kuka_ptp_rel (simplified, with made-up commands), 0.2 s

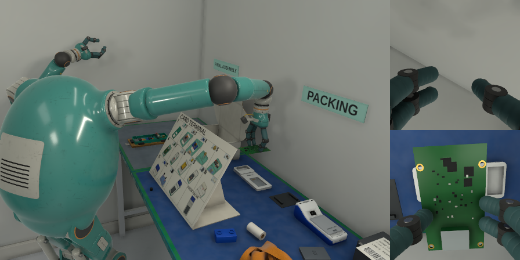R joints 93 111 -90 83 110 -79 -56, 377 -624 167, 1 1 -100, 70 71 1, 46, tips 0 -31 146, 12 32 147, -12 32 147. L joints 48 54 9 129 -154 54 72, 567 279 491, 95 -19 23, -7 61 79, 33, tips 0 26 146, 12 -24 147, -12 -25 147. Torso joints 449. Base. Camera -792 -803 659, 87 34 -35, 37 -93 4

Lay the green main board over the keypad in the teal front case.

R: PTP_REL {A1 1.19, A2 -2.47, A3 2.91, A4 4.30, A5 -1.81, A6 -1.65, A7 7.84}
R: GRIP(30.8)
L: GRIP(32.9)
